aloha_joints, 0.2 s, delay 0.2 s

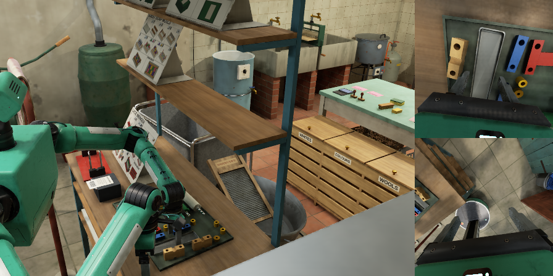R joints 71 53 -52 117 -91 115 -120, 505 -280 1186, 0 0 -100, 0 -100 0, 110. L joints 69 37 -91 99 72 -80 -90, 556 152 911, -1 -1 -100, -44 90 0, 65. Torso joints 751. Base. Camera 621 -1097 1957, 5 90 -44, 100 -5 0
[1.205, 0.641, -1.580, 1.734, 1.251, -1.393, -1.568, 0.59, 1.232, 0.919, -0.902, 2.033, -1.586, 2.012, -2.099, 1.00, 0.751, 0.000, 0.000, 0.000]

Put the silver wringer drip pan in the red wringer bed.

[1.172, 0.629, -1.593, 1.704, 1.222, -1.361, -1.576, 0.59, 1.232, 0.919, -0.902, 2.034, -1.586, 2.012, -2.099, 1.00, 0.751, 0.000, 0.000, 0.000]
